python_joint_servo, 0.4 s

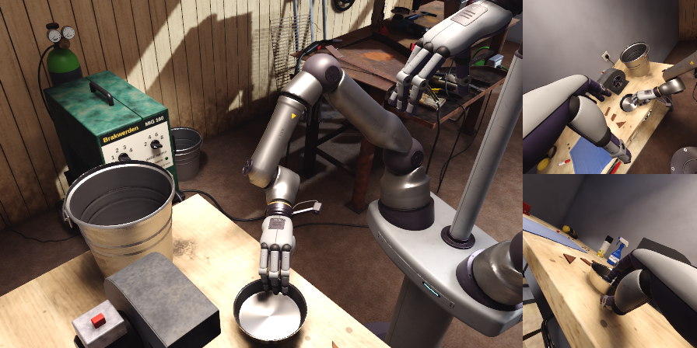R joints -2 36 105 99 40 -140, 535 -7 927, 28 54 -80, 52 61 59, 20, tips 16 35 137, 24 72 138, 6 70 138, -14 72 133. L joints -68 13 56 -40 104 41, 314 67 1363, 0 0 -100, -99 14 0, 106, tips 17 12 136, 28 -115 137, 5 -116 138, -18 -116 134. Camera 861 505 1681, -38 -71 -60, -88 47 1
right.servo_j([-0.030, 0.634, 1.831, 1.728, 0.699, -2.438])
right.gripper.move(0.020)
right.move_thumb(0.016, 0.035, 0.137)
right.move_index(0.024, 0.072, 0.138)
right.move_middle(0.006, 0.070, 0.138)
right.move_ring(-0.014, 0.072, 0.133)
left.servo_j([-1.181, 0.233, 0.972, -0.698, 1.808, 0.708])
left.gripper.move(0.106)
left.move_thumb(0.017, 0.012, 0.136)
left.move_index(0.028, -0.115, 0.137)
left.move_middle(0.005, -0.116, 0.138)
left.move_ring(-0.018, -0.116, 0.134)

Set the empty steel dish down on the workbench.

right.servo_j([-0.050, 0.569, 1.829, 1.665, 0.678, -2.336])
right.gripper.move(0.045)
right.move_thumb(0.016, 0.021, 0.137)
right.move_index(0.025, 0.083, 0.138)
right.move_middle(0.005, 0.082, 0.138)
right.move_ring(-0.015, 0.084, 0.134)
